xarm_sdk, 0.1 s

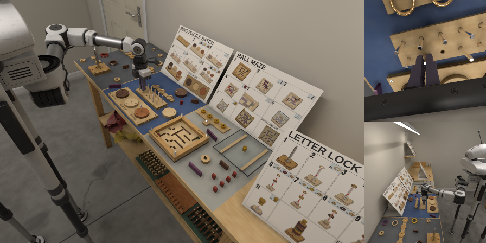R 667 99 48, 0 0 -100, 0 -100 0, 5. Base. Camera 181 -800 696, 49 57 -66, 78 -63 4
arm.set_servo_cartesian([667.0, 98.9, 47.5, 180.0, -0.1, 0.1])
arm.set_gripper_position(37)
base.move(0.0, 0.0, 0.0)

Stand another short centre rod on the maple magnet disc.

arm.set_servo_cartesian([667.0, 98.9, 55.5, 180.0, -0.2, 0.2])
arm.set_gripper_position(0)
base.move(-0.2, 0.1, 0.0)
